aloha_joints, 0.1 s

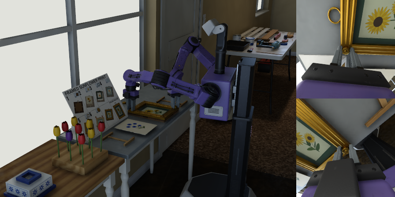R joints 131 13 68 120 102 75 -66, 315 20 44, 0 0 -100, -69 -72 0, 24. L joints 119 29 56 83 91 91 -91, 568 159 44, 0 0 -100, -95 31 0, 24. Torso joints 571. Base. Camera -248 2170 881, 31 -89 -34, -94 -33 0
[2.072, 0.506, 0.985, 1.456, 1.581, 1.581, -1.592, 0.25, 2.295, 0.229, 1.179, 2.096, 1.780, 1.305, -1.160, 0.25, 0.571, 0.000, 0.000, 0.000]

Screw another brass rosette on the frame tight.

[2.071, 0.506, 0.987, 1.451, 1.586, 1.589, -1.792, 0.13, 2.305, 0.224, 1.176, 2.092, 1.795, 1.299, -0.964, 0.13, 0.571, 0.000, 0.000, 0.000]
